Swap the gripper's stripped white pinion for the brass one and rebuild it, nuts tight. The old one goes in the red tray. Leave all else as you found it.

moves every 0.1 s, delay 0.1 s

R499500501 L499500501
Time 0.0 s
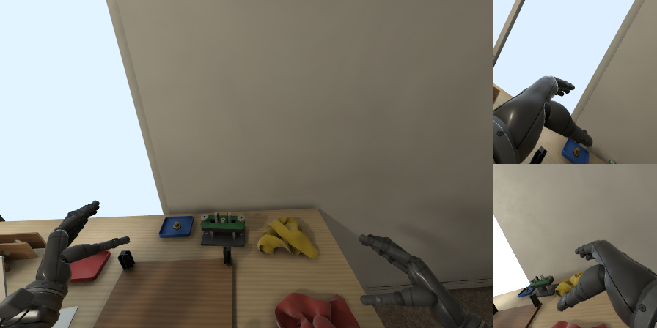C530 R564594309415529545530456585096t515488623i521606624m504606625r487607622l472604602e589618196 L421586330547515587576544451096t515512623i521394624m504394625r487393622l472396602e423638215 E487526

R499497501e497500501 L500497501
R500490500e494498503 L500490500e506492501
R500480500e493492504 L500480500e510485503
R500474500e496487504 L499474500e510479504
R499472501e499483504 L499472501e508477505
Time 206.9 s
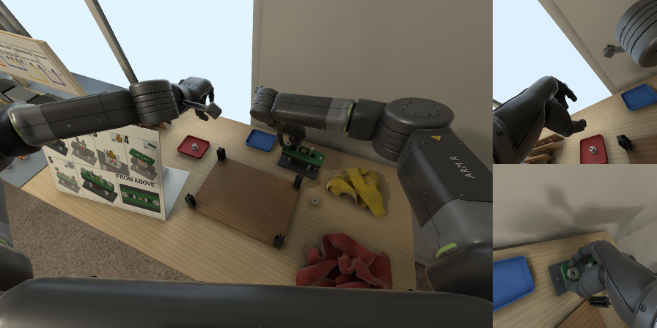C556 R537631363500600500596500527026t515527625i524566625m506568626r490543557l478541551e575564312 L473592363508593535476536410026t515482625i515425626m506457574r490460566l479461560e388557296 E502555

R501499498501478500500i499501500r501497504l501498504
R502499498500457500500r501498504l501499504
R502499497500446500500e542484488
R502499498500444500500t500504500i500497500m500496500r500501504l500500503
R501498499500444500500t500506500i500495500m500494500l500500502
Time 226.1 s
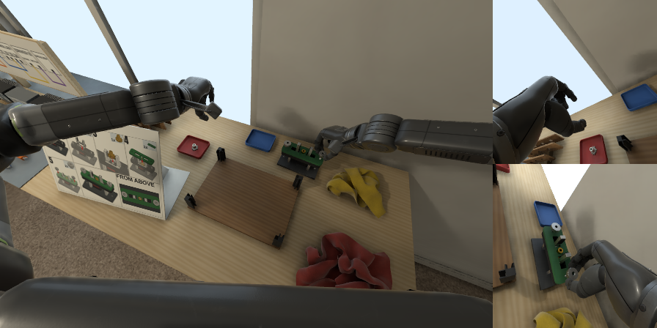C556 R565629349500600500466500594018t515528624i524561625m507561625r490542556l478541551e625546278 L472592363508593535476536410026t515482625i515425626m506457574r490460566l479461560e387557297 E502555

R500502499
hold
hold
hold
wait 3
R499498498
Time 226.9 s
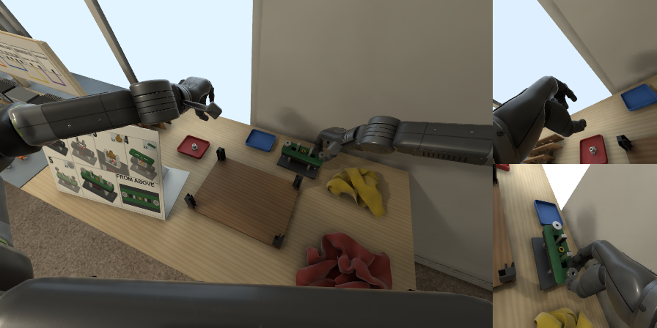C556 R565630349500600500466500594018t515528624i524561625m507561625r490542556l478541551e625546278 L472592363508593535476536410026t515482625i515425626m506457574r490460566l479461560e388557297 E502555

hold
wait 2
R500499499
R499500499499503499500
R499500498499520499500
R499499497500540500500
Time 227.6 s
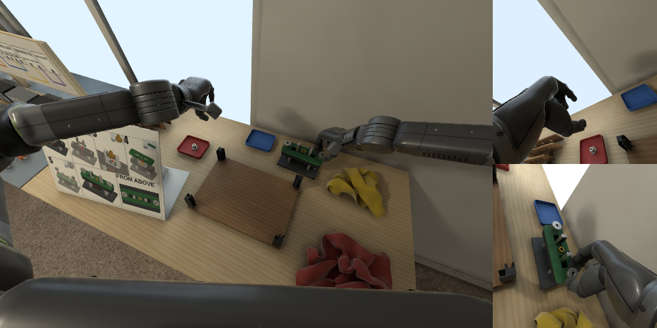C556 R565630349500600500469501595018t515528624i524561625m507561625r490542556l478541551e625547279 L472592363508593535476536410026t515482625i515425626m506457574r490460566l479461560e387557297 E502555

R499499498501553500500
R499498499501555500500
R498498499500556500500
R498498499500557500500e466512536
R498498499500557499500e462507536
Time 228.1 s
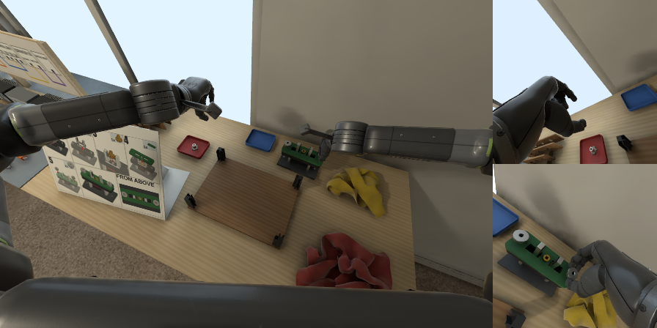C556 R565630348499600500556501583018t514529624i524562625m507562625r490542556l478541551e614556291 L472592363508593535476536410026t515482625i515425626m506457574r490460566l479461560e387557297 E502555

R498498499500556499500t502508498i500496499m499494498l500501500
R498498500500556499500t501503499i500498499m500498499e463511527
R498498499500552500500t500499500i500501500m500501500l500499500
R498498499500517500500i499502500l500499500
R499499499499477500500t501498500i499502500m500501499e512492493
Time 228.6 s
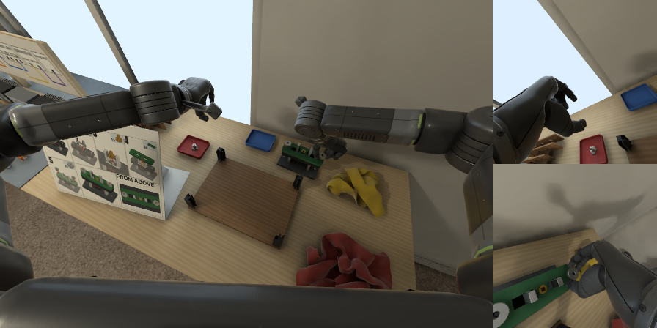C556 R565630348500600501600500507021t514528624i524563625m507564626r490542556l478541551e600560302 L473592363508593535476536410026t515482625i515425626m506457574r490460566l479461560e388557296 E502555

R500498499500451500500t500497500i500502500m500501499
R500498499500444500500t500499500
R500499498500444500500i500501500e534486472
R501500499500444500500i500501500r500500501
R501499499500445500500i500502500m500501500l501500501e533488465
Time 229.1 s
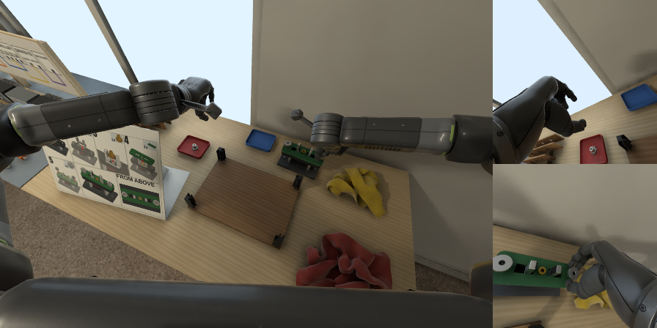C556 R565630348500600500561500579024t514526624i524565625m506566625r490542556l478541551e616553290 L472592363508593535476536410026t515482625i515425626m506457574r490460566l479461560e388557297 E502555

R501499499500445500500t501501501i500498500m500498500r500498510l501498509
R500498499500447501500t501504501i500495500m500495500e523488470
R501499499500451501500
R500498500501474501500t500506500m500499500
R500499499501512501500t500504499m500498499l501501500
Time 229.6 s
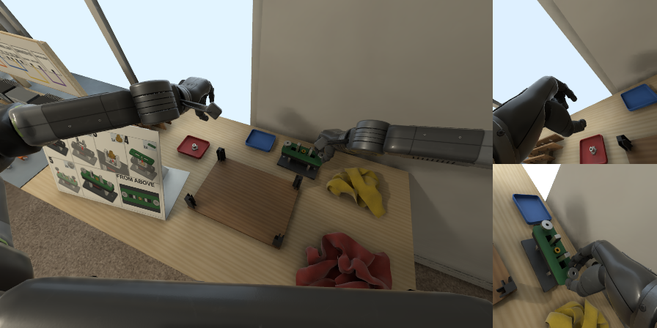C556 R565630348501600499476501597020t515528625i524563626m506563626r490540566l478538560e625548278 L472592363508593535476536410026t515482625i515425626m506457574r490460566l479461560e387557297 E502555

R499499499500541501500t500508497i499496498m500497498r500500498l501501498
R499499500501554500500t501511497i499494498m500494498r500500497
R499498500501557500500t502511497i498493498l501500497
R499498500501557500500t503511497r500500497
R499498500500556499500r500500497l501500497e464509536
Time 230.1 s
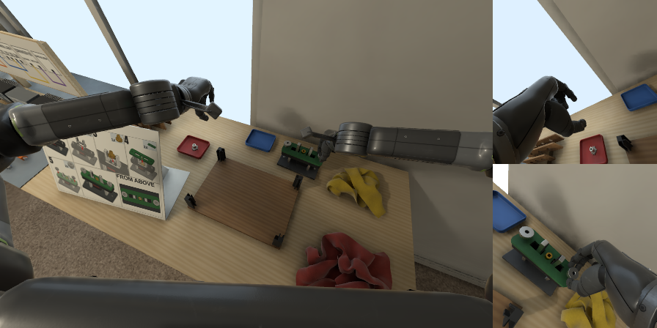C556 R565630348499600500547500588018t513530624i524563625m507563625r490540563l479539557e616557289 L472592363508593535476536410026t515482625i515425626m506457574r490460566l479461560e388557297 E502555

R499498500500557499500i499494498e461507535
R499498500500557499500t502506499i500497499m500497499r500500499l500500499
R499498500500557500500t500501500i500499500m500499500r500500501l500500501e465513524
R499498499499537500500t500499500i500501500m500501500r500500502
R499498499499496500500t500498500i500502500m500502500
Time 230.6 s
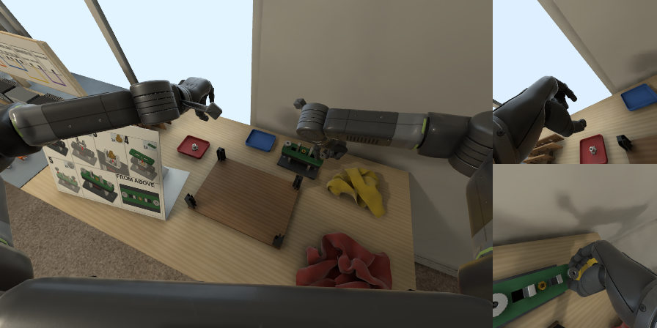C556 R565630348500600501599500511020t513529624i524563626m507564626r490540562l479539556e600561302 L472592363508593535476536410026t515482625i515425626m506457574r490460566l479461560e388557297 E502555

R500499499500461500500t500498500i500502500m500501499l500500501
R501499499500446500500t500497500i500502500m500502500e531484479
R501498499500444500500t500498500
R500499499500444500500t501499500i500502500m500502500
R500500499500444500500r500500502l500500501e533488467
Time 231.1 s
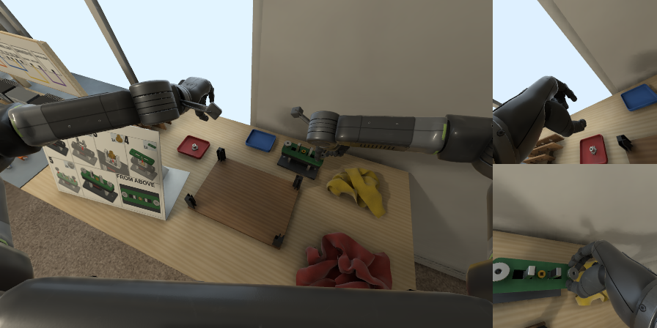C556 R565630349500600499568500573026t513526624i524566626m507567626r490540563l479539557e614556291 L472592363508593535476536410026t515482625i515425626m506457574r490460566l479461560e388557297 E502555

R501499499500445500500l500500502
R501498499500446501500t501506500i500493500m500494500r500500503l500500503
R501499498500450501500i500493500e519488474
R501499499501456501500i499493500m500494500e510479486
R501498500501472501500t500502499i499497499m500498499
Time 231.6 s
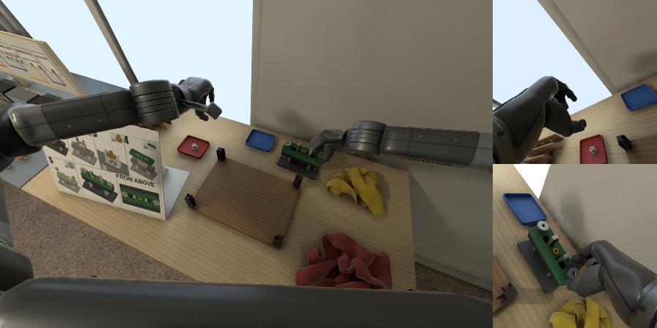C556 R565630348501600499482501598020t515529625i525563626m507564626r490540566l478539560e625548278 L472592363508593535476536410026t515482625i515425626m506457574r490460566l479461560e387557297 E502555

Rt501506498i499495498m499497498r500500499l501500499
Rt501511497i499493498m499496498r500500497l501500497
R500498500500500500500t501513497i499493498m500495498
R500498500i499493498r500500497l501500497
Ri498492497m500495498r500500497l501500497
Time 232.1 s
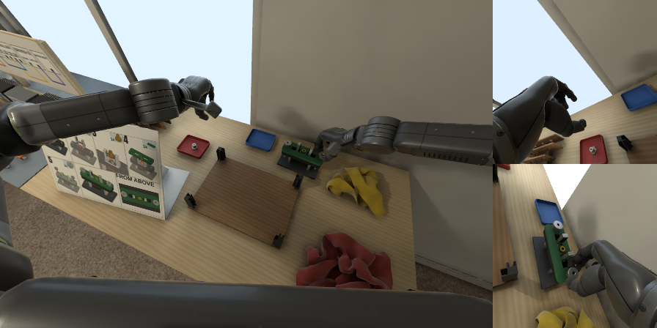C556 R565630348500600500466500594018t515530624i524562626m506563625r490540564l479539557e625546278 L472592363508593535476536410026t515482625i515425626m506457574r490460566l479461560e387557297 E502555

R499499499500511500500e501510499
R499499499500531500500r500500497l500500498
R500498499500548500500i499493498r500500497l500500498
R500498500501555500500
R500498500501556500500r500501497l500501498
